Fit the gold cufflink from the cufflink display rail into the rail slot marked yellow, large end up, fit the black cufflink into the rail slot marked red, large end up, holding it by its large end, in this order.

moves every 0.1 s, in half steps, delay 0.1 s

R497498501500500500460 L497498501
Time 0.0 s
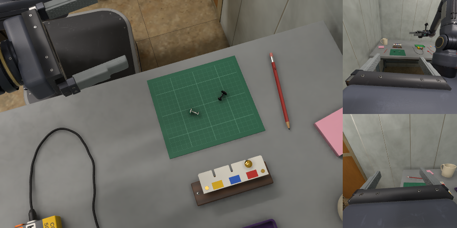C570 R471601319590507543543503410110e419528331 L472600447522507403402500478110e417530507

R507508490498500504460
R521522473496502507460
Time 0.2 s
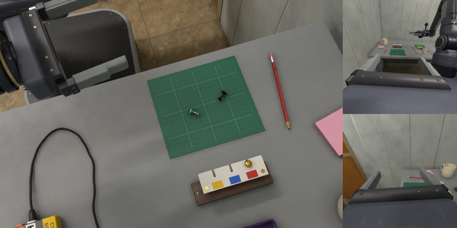C570 R471601319590507543543503410110e418528332 L472600447522507403402500478110e417530507

R536536453495504513500
R546548438492506519500
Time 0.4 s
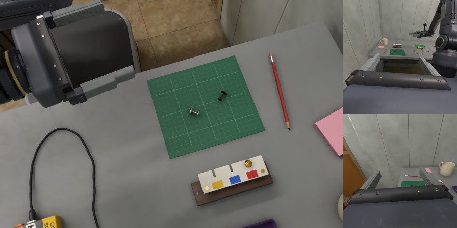C570 R474604316590511543543503410108e419529330 L472600447522507403402500478110e417530507

R554554429489506521460
R557558426489508521460
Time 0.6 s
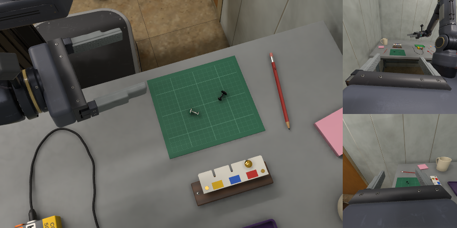C570 R479610309589519541541503409079e421531327 L472600447522507403402500478110e417530507

R558560424491508522460
R558560424491508522467
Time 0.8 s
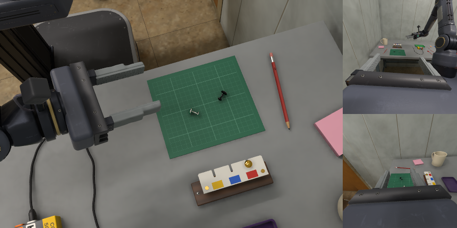C570 R486616301588527538539503408050e424535323 L472600447522507403403500478110e417530507

R559558423488510523500
R556558423488510523500
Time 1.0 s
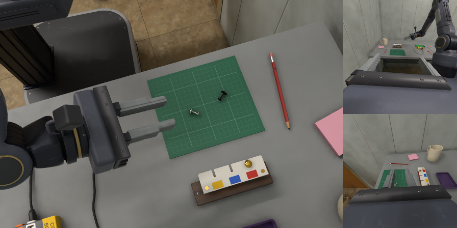C570 R492623292587536535536503407024e427539319 L472600447522507403403500478110e417530507

R554556429489510521500
R549552433490508519500
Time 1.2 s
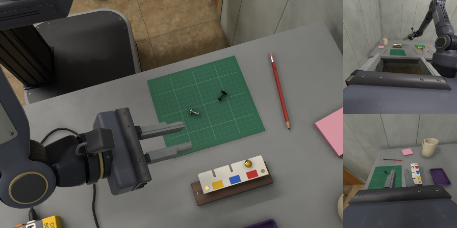C570 R498629284584544531533502406024e431543316 L472600447522507403403500478110e417530507

R538538450493508514500
R524524467494506508500
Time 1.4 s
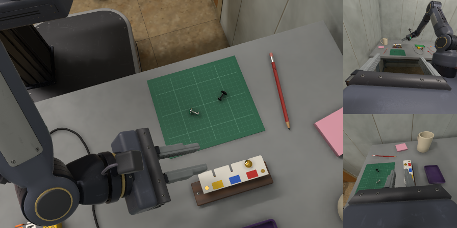C570 R504634278582550527531501405024e435547313 L472600447522507403403500478110e417530507

R509510482495504504500
hold
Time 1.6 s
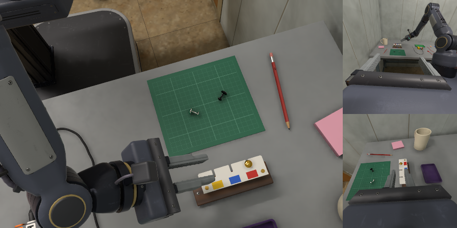C570 R506637275581553525529500404024e437550312 L472600447522507403402500478110e417530507

hold
hold
hold
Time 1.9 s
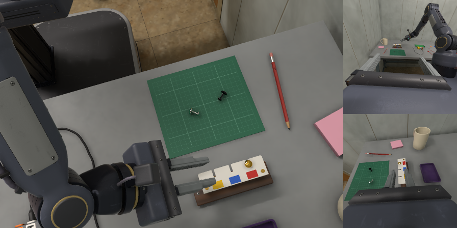C570 R506637274581553524529500404024e438550312 L472600447522507403402500478110e417530507

hold
R496496503
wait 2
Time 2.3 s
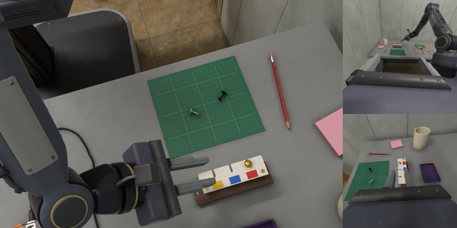C570 R506637275581553524529500404024e438550312 L472600447522507403402500478110e417530507

R499500502500500500496
R514506507
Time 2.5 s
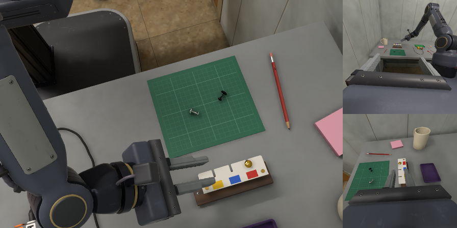C570 R506637275581553524529500404024e438550312 L472600447522507403402500478110e417530507

R534514513
R551524518 L499500502
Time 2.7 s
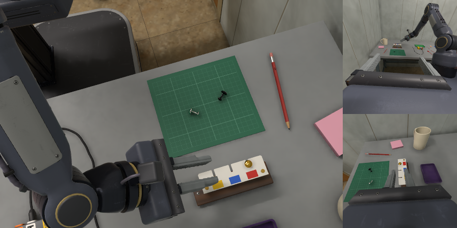C570 R508638276581553525529500404023e438550312 L472600447522507403402500478110e417530507

R559530520
R558528519
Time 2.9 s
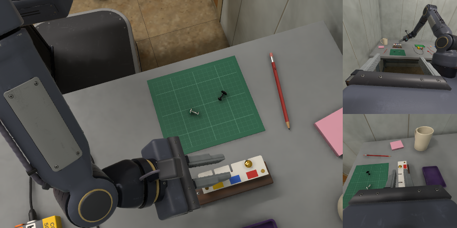C570 R514641277581553525529500404020e441553311 L472600447522507403402500478110e417530507

R550526517
R536522512
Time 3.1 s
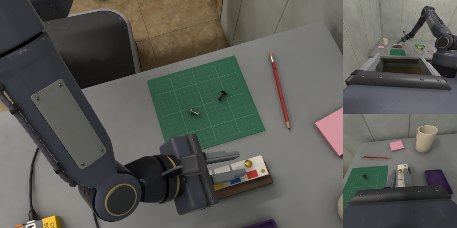C570 R521644279581553525529500404020e444555311 L473600447522507403402500478110e417530507

R524518510
R511512506
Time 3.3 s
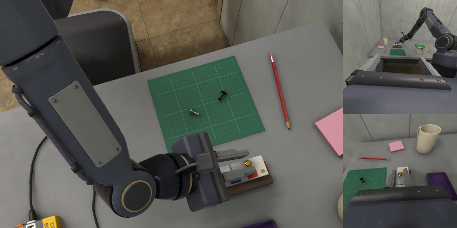C570 R524647280581553525529500404020e446558311 L473600447522507403402500478110e417530507

R505506503
hold
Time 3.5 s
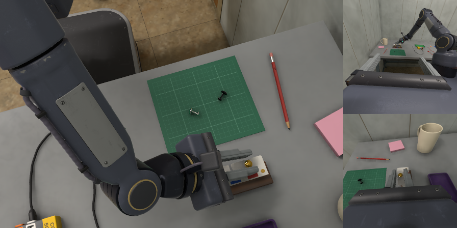C570 R525648281581553524529500404020e447559310 L472600447522507403402500478110e417530507

R499500502
R497498501500498500497
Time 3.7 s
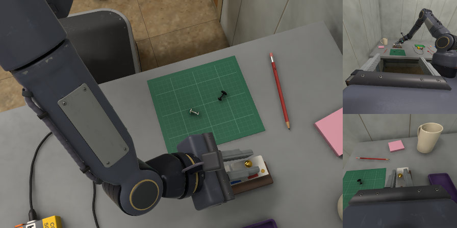C570 R526648281581553524529500404020e448560310 L472600447522507403402500478110e417530507

hold
R497498501500500500500
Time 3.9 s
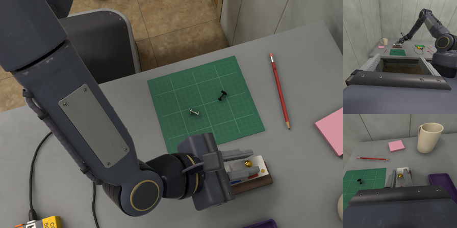C570 R526648281581553525530500404020e448560310 L472600447522507403402500478110e417530507

R496498503500500500497
hold
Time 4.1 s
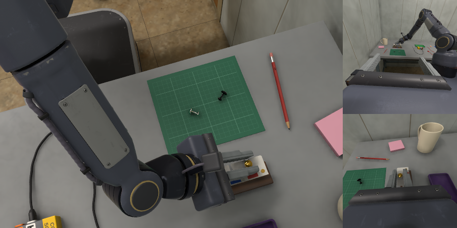C570 R526649281581554525529500404014e448560310 L472600447522507403402500478110e417530507

R497498501500500500497
hold
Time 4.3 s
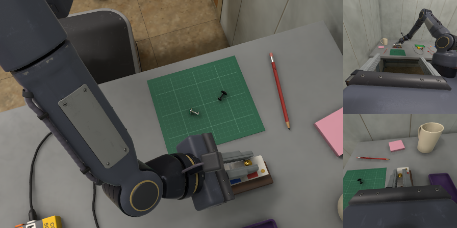C570 R526649281581554525530500405013e448560310 L472600447522507403402500478110e417530507

hold
R499498502500500500497
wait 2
R498496504
R496496507
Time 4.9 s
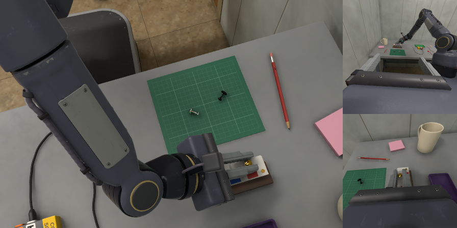C570 R526649281581554525530500404013e448560310 L472600447522507403402500478110e417530507

R494494511
R493494512
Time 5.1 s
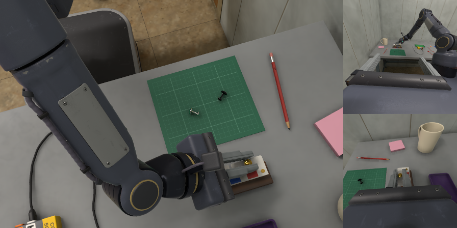C570 R526648281581554525530500404013e448560310 L473600447522507403402500478110e417530507

R494496515
R492498519
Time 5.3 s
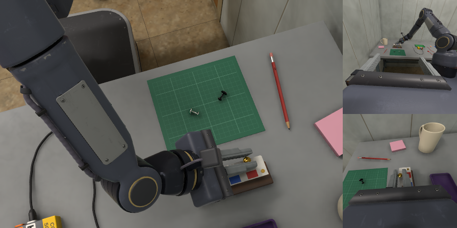C570 R525648282581554525530500404013e447559311 L472600447522507403402500478110e417530507

R485496515
R475496509
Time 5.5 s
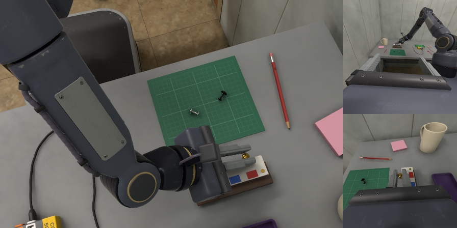C570 R525648284581554525530500404013e447558311 L472600447522507403402500478110e417530507

R460498504
R449498498
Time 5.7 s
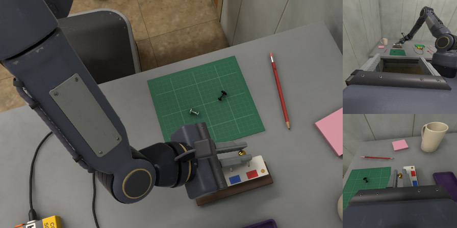C570 R522648285581554525530500404013e446556311 L473600447522507403402500478110e417530507

R447498490
R449498485
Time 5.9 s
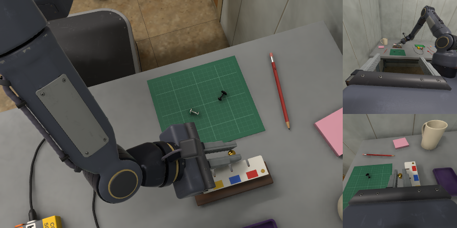C570 R517648285581554525529500404013e443555311 L472600447522507403402500478110e417530507

R462498482
R477498483
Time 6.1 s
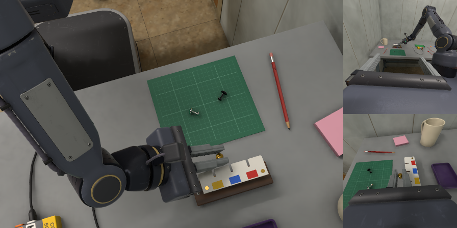C570 R512648283581554525529500404013e441554310 L472600447522507403402500478110e417530507

R489498490
R495498497
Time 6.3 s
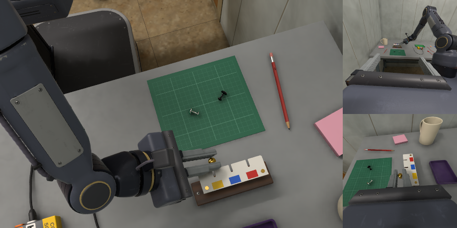C570 R509648281581554525530500404013e441555310 L472600447522507403402500478110e417530507

hold
hold
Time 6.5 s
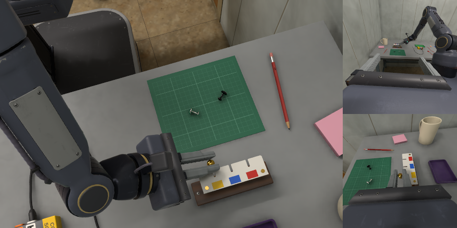C570 R509648281581554525530500404013e441555310 L473600447522507403402500478110e417530507

R499498497
R502498492
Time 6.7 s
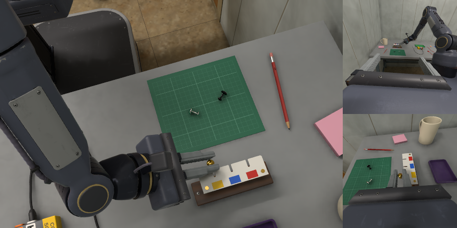C570 R509648281581554525530500404013e440555310 L472600447522507403402500478110e417530507

R503498490
R503498490
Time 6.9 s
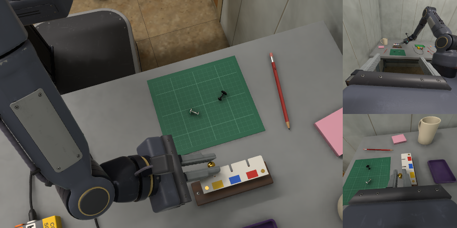C570 R510648280581554525530500404013e441555309 L472600447522507403402500478110e417530507

R501498489
R501498489
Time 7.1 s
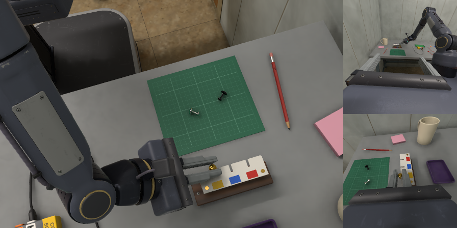C570 R510648278581554525530500404013e441556309 L472600447522507403402500478110e417530507

R501498489
R502498492
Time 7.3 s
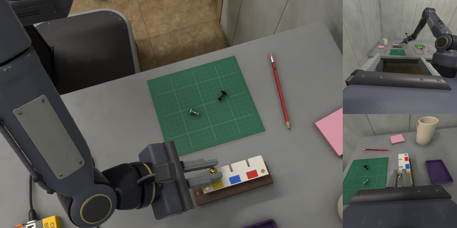C570 R510648277581554525530501405013e441557308 L472600447522507403402500478110e417530507

R500498496
R498500499498500499509
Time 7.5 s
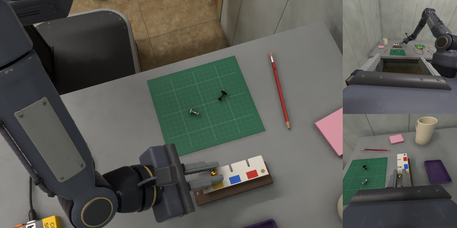C570 R511648276581554525530500405013e441558308 L472600447522507403402500478110e417530507

hold
hold
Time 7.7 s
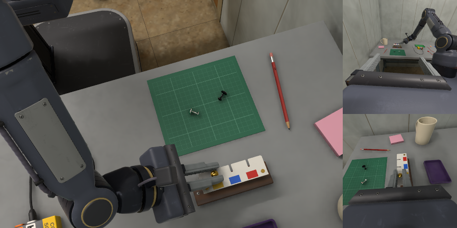C570 R511649276581553525530500405014e441558308 L472600447522507403402500478110e417530507

hold
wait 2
R491484500500500500504
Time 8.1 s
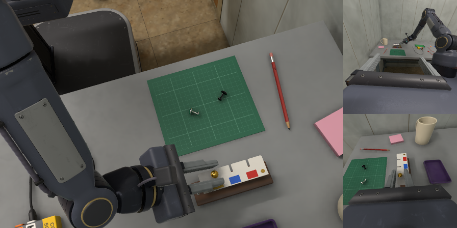C570 R511649276581554525530500405022e441558308 L472600447522507403402500478110e417530507

R484470501499500502500
R486472513495496509500
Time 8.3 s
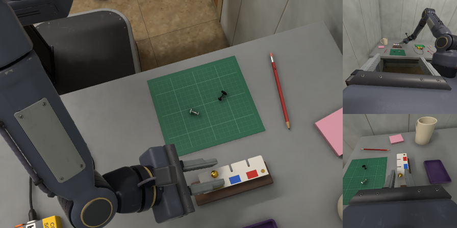C570 R510648276581554525530500405026e441557308 L473600447522507403402500478110e417530507

R495486531490488519500
R506504557481478535500
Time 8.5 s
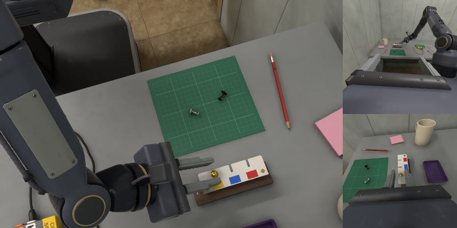C570 R509645277579556525531499405026e440554310 L472600447522507403402500478110e417530507

R511516578473470547500
R514522593467466553500
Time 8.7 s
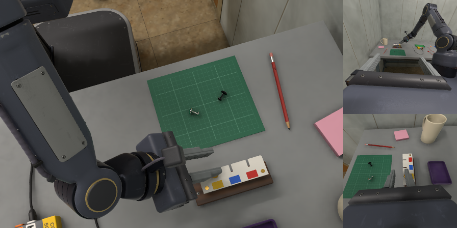C570 R509645282570566527538498407026e443550315 L472600447522507403403500478110e417530507

R516522599464462556500
R516522601459460555500
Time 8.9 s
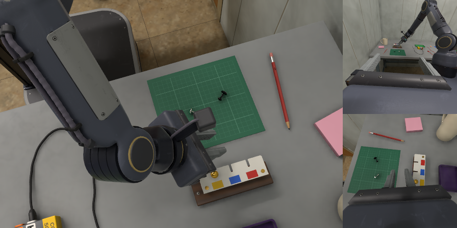C570 R511648292552581526550496413026e448546322 L473600447522507403403500478110e418530507

R515524596456462554500
R515522592456464549500
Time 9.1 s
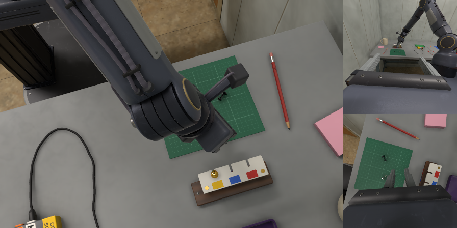C570 R513651302531593520563495423026e454543332 L473600447522507403402500478110e417530507

R515518583459466544500
R509512559469476533500
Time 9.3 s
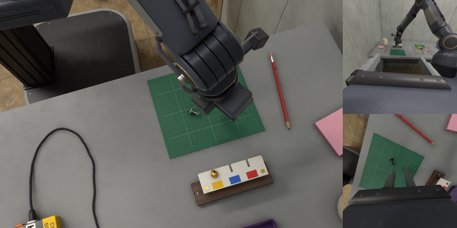C570 R514653312512599507574496432026e462542343 L473600447522507403402500478110e417530507

R505508537480486521500
R501502516492494511500
